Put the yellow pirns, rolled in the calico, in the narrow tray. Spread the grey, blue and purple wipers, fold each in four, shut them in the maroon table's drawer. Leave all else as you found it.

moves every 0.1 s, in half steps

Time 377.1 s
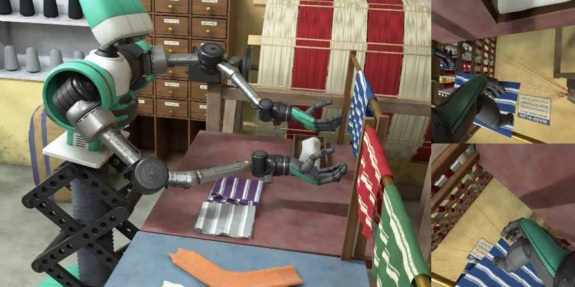C523 R590638549576436486563577488049t515515624i521579625m504579625r487580622l472581609e460648535 L601622610587453513456436563050t515486625i521421626m504421625r488420621l472418609e500598679

R512502514 L512526514538494486500
R512502514 L512528514538494486500
R512504514 L513528511539494488500
R513502516 L513526511539494488500
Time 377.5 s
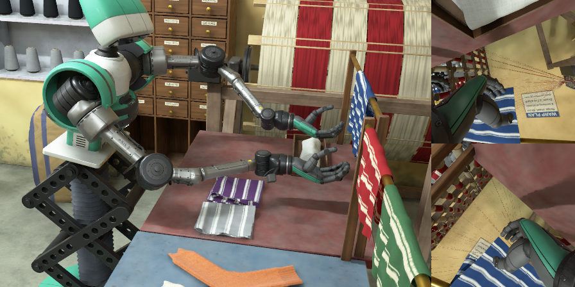C523 R593639551576436486563577488049t515515624i521579625m504579625r487580622l472581609e463646539 L604627612582443502448426542050t515486625i521421626m504421625r488420621l472418609e501600676

R512502514 L513526511538492486500
R512502514 L513526511536492487500e501524481
R511500512 L511522508531494490500e500524484
R509500509 L511518508526496493500
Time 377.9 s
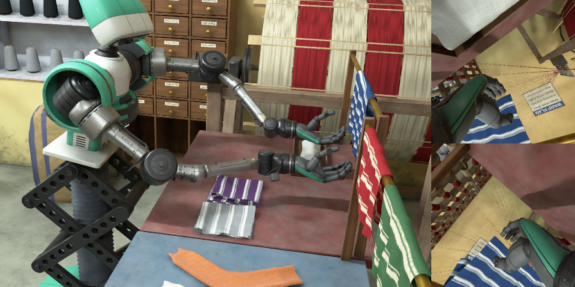C523 R596639554576436486563577488049t515515624i521579625m504579625r487580622l472581609e465644542 L607632614577437491439423520050t515486625i521421626m504421625r488420621l472418609e501604672

R506500506 L507512505518496495500
R503502505 L504508503512498496500
hold
hold
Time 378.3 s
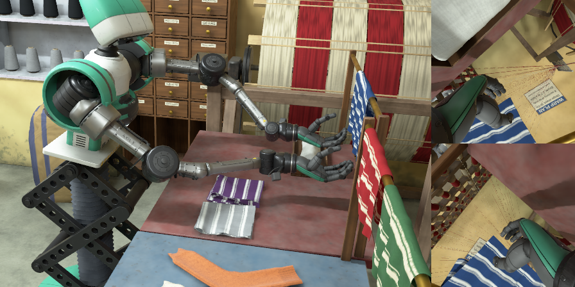C523 R597640555576436486563577488049t515515624i521579625m504579625r487580622l472581609e466643544 L608634614575436486437423512050t515486625i521421626m504421625r488420621l472418609e501606670

hold
R502500499 L502498499
R505500497 L504498495
R510498497 L509498491
R514498497 L511498487
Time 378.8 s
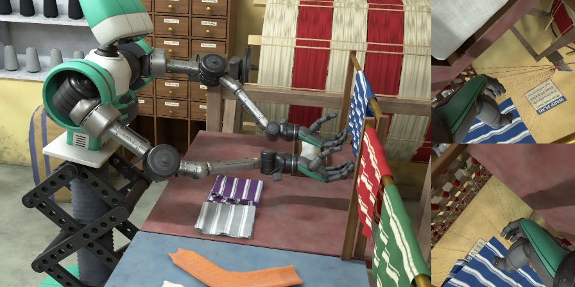C523 R598640555576436486563577488049t515515624i521579625m504579625r487580622l472581609e467642544 L609634614575436486437423512050t515486625i521421626m504421625r488420621l472418609e501606669

R517500498 L513496486
R519500497 L514496488
R520500496 L515496485
R519500497t500502500i500498500m500498500r500498500l500499500 L515498485
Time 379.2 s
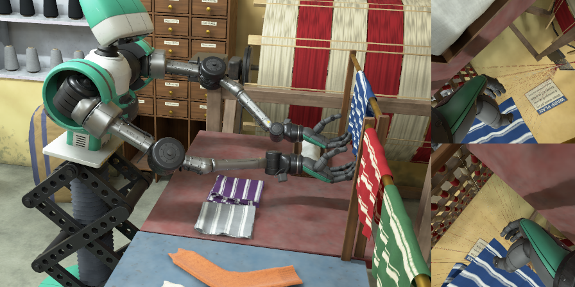C523 R602640554576436486563577488049t515515624i521579625m504579625r487580622l472581609e470638547 L612633611575436486437424512050t515486625i521421626m504421625r488420621l472418609e501608664

R519500497t501506500m500499500 L515498485
R516496496t500502500m500498500 L514496488t500498500i500502500m500502500r500502500l500502500
R512488496 L510490490t500495500i500503500m500501500
R505486497500502500500t500498500 L506484494t500498500i500502500m500502500
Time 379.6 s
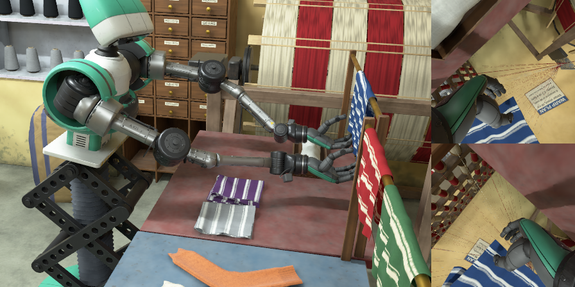C523 R605639553576436486563577488044t515518624i521577625m504577625r487578622l472580609e473633550 L615633608575436486437423512047t515484625i521422626m504422625r488422621l472419609e501609660

R502484499e506490494 L501482497
R500486500 L500482500e501500511
R500488500 L500486500
R500492500t500502500i500498500m500498500r500498500l500498500 L500492500t500498500i500502500m500502500r500502500l500503500
